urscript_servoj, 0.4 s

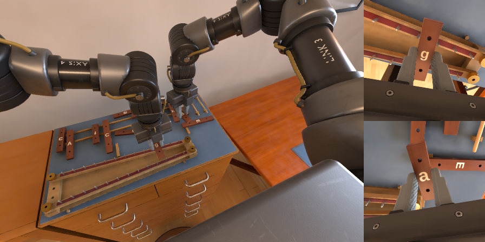R joints 113 22 -126 101 -60 16 -28, 535 -206 1048, -1 0 -100, 25 -97 0, 23. L joints 104 -10 -105 95 -72 12 18, 433 -63 1044, 0 0 -100, 7 -100 0, 23. Torso joints 829. Base. Camera 122 -31 1521, 60 -25 -76, -39 -92 0
servoj([1.9648, 0.3866, -2.2010, 1.7621, -1.0446, 0.2763, -0.4954]) # right
rq_move(202) # right
servoj([1.8070, -0.1675, -1.8293, 1.6551, -1.2491, 0.2105, 0.3227]) # left
rq_move(202) # left
set_torso([0.829])
set_base([0.000, 0.000, 0.0000])

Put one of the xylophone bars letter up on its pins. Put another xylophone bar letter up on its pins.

servoj([1.9654, 0.3877, -2.2005, 1.7649, -1.0445, 0.2749, -0.4939]) # right
rq_move(255) # right
servoj([1.7921, -0.1964, -1.8282, 1.6469, -1.2461, 0.1978, 0.3447]) # left
rq_move(255) # left
set_base([0.000, 0.000, 0.0002])
